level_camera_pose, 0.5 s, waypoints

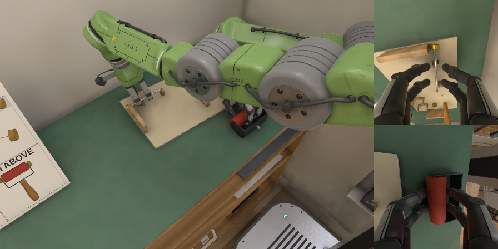R 184 687 559, 25 93 -27, 60 -37 -71, 31, tips 18 -21 145, 18 26 147, -18 27 147, -18 -21 145. L -128 658 612, 24 97 11, -40 0 92, 22, tips 19 19 146, 18 -19 147, -18 -19 146, -18 19 147. Base. Camera 712, 1 80 60, 100 -1 0
R546672390525593473560463429031t500500500i500500500m500500500r500500500 L468664403524597511460500592022t500500500i500500500m500500500r500500500 B500500500

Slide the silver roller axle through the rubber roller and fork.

R546672390525593473560463429016t500518492i500471489m500471490r500527487 L467667402517597518452492587006t500498499i500505500m500503499r500496500
